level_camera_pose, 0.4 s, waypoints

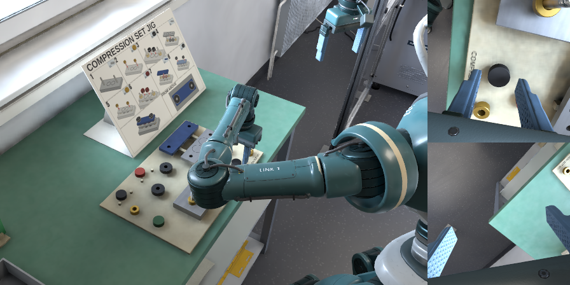R 365 607 1044, 0 100 0, -90 0 -43, 110. L 114 890 919, 0 100 -1, -86 0 50, 43. Base. Camera 933, 4 67 74, 100 -5 0
R591652511500600500410500457110 L529722480500600499414500550043 B500500500

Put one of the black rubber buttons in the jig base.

L529728480500600499414500550021
